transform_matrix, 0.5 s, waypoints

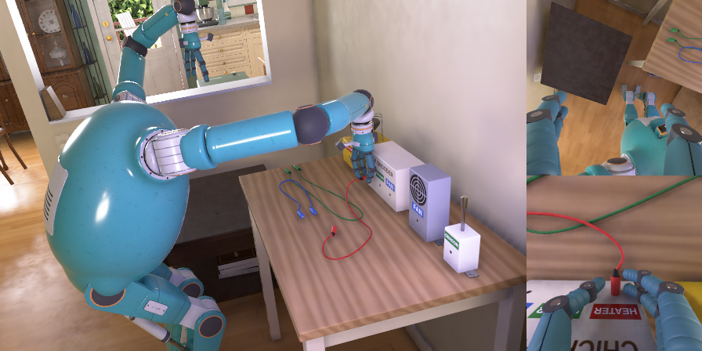R 636 -279 49, 1 -1 -100, 25 97 -1, 24, tips 0 -21 145, 12 20 146, -12 20 146. L 357 256 356, 0 0 -100, 0 -100 0, 126, tips 0 75 145, 12 -74 147, -12 -74 147. Base. Camera -169 -1236 665, 39 82 -42, 86 -49 -13
right matrix: -0.969 0.247 0.014 0.636 0.247 0.969 -0.014 -0.279 -0.017 -0.010 -1.000 0.049; gripper: 0.024; thumb: 0.000 -0.021 0.145; index: 0.012 0.020 0.146; middle: -0.012 0.020 0.146
left matrix: 1.000 0.000 0.000 0.357 0.000 -1.000 0.000 0.256 0.000 0.000 -1.000 0.356; gripper: 0.126; thumb: 0.000 0.075 0.145; index: 0.012 -0.074 0.147; middle: -0.012 -0.074 0.147
base: 0.000 0.000 0.000

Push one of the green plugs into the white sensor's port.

right matrix: -0.998 0.065 0.006 0.601 0.065 0.998 -0.011 -0.264 -0.006 -0.011 -1.000 0.095; gripper: 0.025
